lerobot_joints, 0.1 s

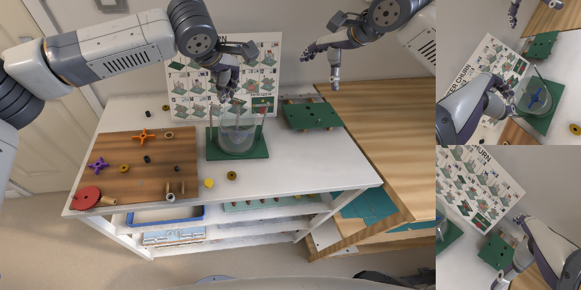R joints 82 63 -62 97 73 -78 24, 603 -348 232, 0 0 -100, 99 12 0, 96, tips 15 -33 110, 21 126 111, 4 126 112, -12 126 109, -30 122 88. L joints 96 16 -83 94 71 -71 45, 559 -77 215, 0 0 -100, -81 59 0, 17, tips 15 -28 125, 24 -61 126, 6 -61 125, -10 -40 62, -21 -40 56. Torso joints 645. Base. Head -6 51. Camera 126 -9 532, 63 -7 -77, -11 -99 0
{"right_j1.pos": 82.0, "right_j2.pos": 63.1, "right_j3.pos": -61.7, "right_j4.pos": 97.0, "right_j5.pos": 73.3, "right_j6.pos": -77.7, "right_j7.pos": 24.4, "right_grip.pos": 100, "right_thumb_x.pos": 15.0, "right_thumb_y.pos": -32.7, "right_thumb_z.pos": 110.2, "right_index_x.pos": 21.1, "right_index_y.pos": 125.5, "right_index_z.pos": 111.0, "right_middle_x.pos": 4.0, "right_middle_y.pos": 126.1, "right_middle_z.pos": 112.2, "right_ring_x.pos": -12.4, "right_ring_y.pos": 126.0, "right_ring_z.pos": 108.6, "right_little_x.pos": -29.5, "right_little_y.pos": 121.6, "right_little_z.pos": 87.6, "left_j1.pos": 96.0, "left_j2.pos": 16.5, "left_j3.pos": -83.1, "left_j4.pos": 94.0, "left_j5.pos": 71.1, "left_j6.pos": -70.8, "left_j7.pos": 44.8, "left_grip.pos": 18, "left_thumb_x.pos": 15.1, "left_thumb_y.pos": -28.4, "left_thumb_z.pos": 124.7, "left_index_x.pos": 23.8, "left_index_y.pos": -60.8, "left_index_z.pos": 125.6, "left_middle_x.pos": 6.0, "left_middle_y.pos": -60.9, "left_middle_z.pos": 125.3, "left_ring_x.pos": -10.0, "left_ring_y.pos": -40.5, "left_ring_z.pos": 62.1, "left_little_x.pos": -21.3, "left_little_y.pos": -39.7, "left_little_z.pos": 56.4, "t1.pos": 645.1, "forward.pos": 0.0, "left.pos": 0.0, "turn_left.pos": 0.0, "pan.pos": -6.2, "tilt.pos": 50.6}

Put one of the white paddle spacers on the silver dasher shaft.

{"right_j1.pos": 82.0, "right_j2.pos": 63.0, "right_j3.pos": -61.8, "right_j4.pos": 97.1, "right_j5.pos": 73.2, "right_j6.pos": -77.8, "right_j7.pos": 24.6, "right_grip.pos": 100, "right_thumb_x.pos": 15.0, "right_thumb_y.pos": -32.7, "right_thumb_z.pos": 110.2, "right_index_x.pos": 21.3, "right_index_y.pos": 125.7, "right_index_z.pos": 110.6, "right_middle_x.pos": 4.1, "right_middle_y.pos": 126.7, "right_middle_z.pos": 111.6, "right_ring_x.pos": -12.4, "right_ring_y.pos": 126.1, "right_ring_z.pos": 108.6, "right_little_x.pos": -29.2, "right_little_y.pos": 122.0, "right_little_z.pos": 87.5, "left_j1.pos": 94.6, "left_j2.pos": 11.1, "left_j3.pos": -84.0, "left_j4.pos": 90.1, "left_j5.pos": 68.2, "left_j6.pos": -69.9, "left_j7.pos": 46.7, "left_grip.pos": 16, "left_thumb_x.pos": 15.2, "left_thumb_y.pos": -30.0, "left_thumb_z.pos": 124.5, "left_index_x.pos": 23.5, "left_index_y.pos": -59.4, "left_index_z.pos": 125.3, "left_middle_x.pos": 6.0, "left_middle_y.pos": -59.5, "left_middle_z.pos": 124.9, "left_ring_x.pos": -10.0, "left_ring_y.pos": -40.6, "left_ring_z.pos": 63.4, "left_little_x.pos": -20.9, "left_little_y.pos": -39.7, "left_little_z.pos": 56.5, "t1.pos": 645.1, "forward.pos": 0.0, "left.pos": 0.0, "turn_left.pos": 0.0, "pan.pos": -6.2, "tilt.pos": 50.6}
